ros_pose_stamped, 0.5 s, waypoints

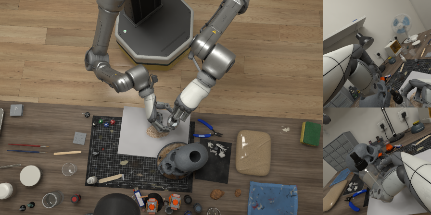R 630 -431 77, 82 41 -41, 46 -89 2, 41, tips 14 22 134, 25 79 135, 6 80 135, -11 47 60. L 629 -428 251, 11 -50 -86, -16 84 -52, 0, tips 22 -47 87, 19 -49 134, 6 -47 80, -11 -43 72. Camera 703 -558 1111, -14 12 -98, 66 75 0
right_pose: {position: {x: 0.6298, y: -0.4307, z: 0.0767}, orientation: {x: -0.814, y: -0.202, z: -0.531, w: 0.120}}
right_gripper: {position: 0.0411}
right_thumb: {thumb_x: 0.0139, thumb_y: 0.0221, thumb_z: 0.1339}
right_index: {index_x: 0.0252, index_y: 0.0789, index_z: 0.1352}
right_middle: {middle_x: 0.0063, middle_y: 0.0800, middle_z: 0.1355}
right_ring: {ring_x: -0.0109, ring_y: 0.0469, ring_z: 0.0604}
left_pose: {position: {x: 0.6291, y: -0.4281, z: 0.2507}, orientation: {x: -0.094, y: 0.959, z: -0.266, w: 0.029}}
left_gripper: {position: 0.0000}
left_thumb: {thumb_x: 0.0224, thumb_y: -0.0472, thumb_z: 0.0867}
left_index: {index_x: 0.0191, index_y: -0.0490, index_z: 0.1335}
left_middle: {middle_x: 0.0062, middle_y: -0.0469, middle_z: 0.0803}
left_ring: {ring_x: -0.0107, ring_y: -0.0432, ring_z: 0.0716}

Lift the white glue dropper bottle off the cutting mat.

right_pose: {position: {x: 0.6298, y: -0.4306, z: 0.0764}, orientation: {x: -0.814, y: -0.202, z: -0.531, w: 0.121}}
right_gripper: {position: 0.0454}
right_thumb: {thumb_x: 0.0134, thumb_y: 0.0200, thumb_z: 0.1340}
right_index: {index_x: 0.0255, index_y: 0.0815, index_z: 0.1355}
right_middle: {middle_x: 0.0065, middle_y: 0.0823, middle_z: 0.1358}
right_ring: {ring_x: -0.0109, ring_y: 0.0470, ring_z: 0.0604}
left_pose: {position: {x: 0.6293, y: -0.4280, z: 0.2506}, orientation: {x: -0.094, y: 0.959, z: -0.266, w: 0.029}}
left_thumb: {thumb_x: 0.0228, thumb_y: -0.0477, thumb_z: 0.0868}
left_index: {index_x: 0.0188, index_y: -0.0509, index_z: 0.1346}
left_ring: {ring_x: -0.0109, ring_y: -0.0432, ring_z: 0.0713}
